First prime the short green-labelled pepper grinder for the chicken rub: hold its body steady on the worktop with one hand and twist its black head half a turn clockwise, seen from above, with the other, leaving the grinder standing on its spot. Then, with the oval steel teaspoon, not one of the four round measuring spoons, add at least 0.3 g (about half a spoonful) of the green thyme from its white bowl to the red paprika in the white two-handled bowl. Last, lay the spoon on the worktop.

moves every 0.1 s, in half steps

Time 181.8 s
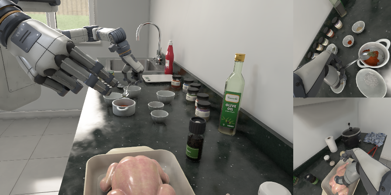C521 R481527340565565539552500415059t514510624i524583626m507583625r490540566l479539559e374522333 L486575490483598513404481518000t518463607i519445607m507456567r490459560l479459554e432525545

L496484482534500494500e546468461
L496478474550500491500
L496476466560500489500
L494478458564502487500
L491480454562502487500e569450373
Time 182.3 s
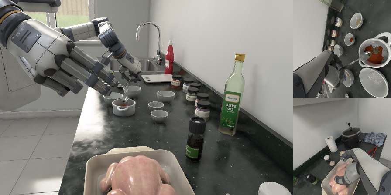C521 R481527340565565539552500415059t514510624i524583626m507583625r490540566l479539559e374522333 L485569484491582556402483509000t518463607i519445607m507456567r490459560l479459554e449515526

L491482456556500489500e548444365
L491484456552500491500e530448364
L491486454550500491500e514458362
L491486454548502491500e502472366
L494486458546502491500e495488380
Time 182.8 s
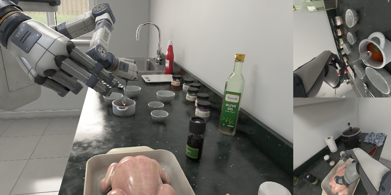C521 R481527340565565539552500415059t514510624i524583626m507583625r490540566l479539559e374522333 L483564473497546589401490502000t518463607i519445607m507456567r490459560l479459554e456503489

L494490468536500494500e491498406
L496492478522500496500e487496436
L498490496502502500500e490486486
L502486516484500502500
L510480536466498506500
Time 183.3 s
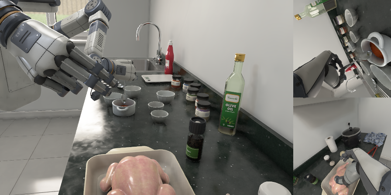C521 R481527340565565539552500415059t514510624i524583626m507583625r490540566l479539559e374522333 L482560470498534594400492501000t518463607i519445607m507456567r490459560l479459554e454500478

L517478550452498509500
L529482560452496507500
L543490568456492503500
L559502573464486498500e483524606
L569512577474484496500
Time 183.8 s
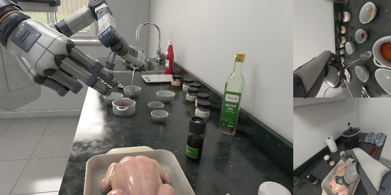C521 R481527340565565539552500415059t514510624i524583626m507583625r490540566l479539559e374522333 L492558486491568572401489499000t518463607i519445607m507456567r490459560l479459554e449497511

L577516579478482496500e493544566
L577516577478482494500e497550554
L577516579478480494500e499552544
L575516577480480494500e500544528
L569516569482484494500e504530512
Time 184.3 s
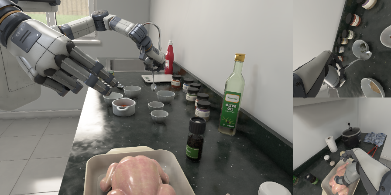C521 R481527340565565539552500415059t514510624i524583626m507583625r490540566l479539559e374522333 L512563507483583553402491482000t518463607i519445607m507456567r490459560l479459554e448510524

L559512559486486494500
L542508542490490496500
L526506524494494496500
L514502508496498498500
hold
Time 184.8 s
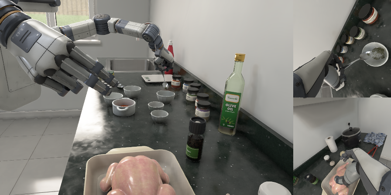C521 R481527340565565539552500415059t514510624i524583626m507583625r490540566l479539559e374522333 L523565517481588544404491475000t518463607i519445607m507456567r490459560l479459554e449513524

L500500498
hold
hold
hold
L496506500506498494500
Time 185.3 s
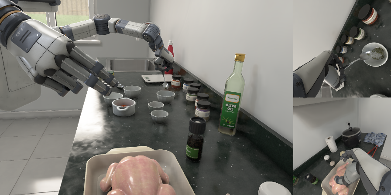C521 R481527340565565539552500415059t514510624i524583626m507583625r490540566l479539559e374522333 L523565517481588544403492475000t518463607i519445607m507456567r490459560l479459554e449513524

L492514498512494488500
L492526498512490492500
L494536500510486500500
L496546500510486504500
L496550500510486504500e520532478
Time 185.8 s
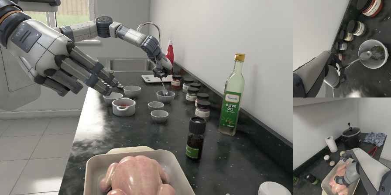C521 R481527340565565539552500415059t514510624i524583626m507583625r490540566l479539559e374522333 L521574517479583551407498464000t518463607i519445607m507456567r490459560l479459554e452515521

L496538498508492502500
L500522496
L500516494492500496500
L500518494480500492500
L500520494476500490500
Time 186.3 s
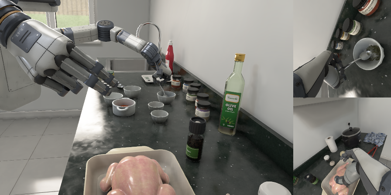C521 R481527340565565539552500415059t514510624i524583626m507583625r490540566l479539559e374521333 L521581515480587545407498462000t518463607i519445607m507456567r490459560l479459554e453520521

L500518490480500490500t501495498i501504498m500500499r500500499
L502514490482500492500
L502510494484500494500m500500498r500499498l500500499
L502508496486500494500t501496498i500503498
L502506496486500494500
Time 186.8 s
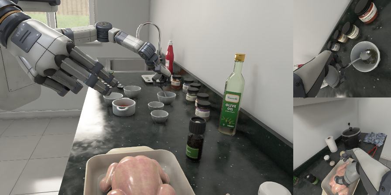C521 R481527340565565539552500415059t514510624i524583626m507583625r490540566l479539559e374521333 L521584513486594531407499462000t518463607i519445607m507456565r490458558l478459553e450521526

L502506498484500494500t500496498m500500501r500500501l500500501
L500506498484500492500
L500506498484500492500
L502506498482500492500
L502504500482500492500
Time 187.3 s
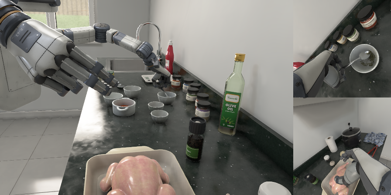C521 R481527340565565539552500415059t514510624i524583626m507583625r490540566l479539559e374521333 L522586512493599515407499463000t518462607i519444607m507456566r490458559l478459554e446523532

L498502502482498492500
L494496508486500494500
L492490512492500496500
L494490508
hold
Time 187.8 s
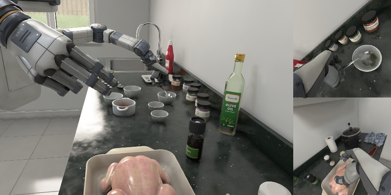C521 R481527340565565539552500415059t514510624i524583626m507583625r490540566l479539559e374521333 L521584513497600506407500462000t518462607i519444607m507456566r490458559l478459554e442524537

hold
hold
hold
hold
L506490504508502520500
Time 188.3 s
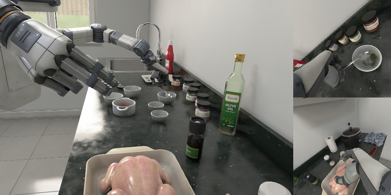C521 R481527340565565539552500415059t514510624i524583626m507583625r490540566l479539559e374521333 L521584513495600507407498462000t518462607i519444607m507456566r490458559l478459554e442524537

L510478506516506538500
L510474500522508532500
L506478498528510518500
L504484498532512512500
L506488498534512512500
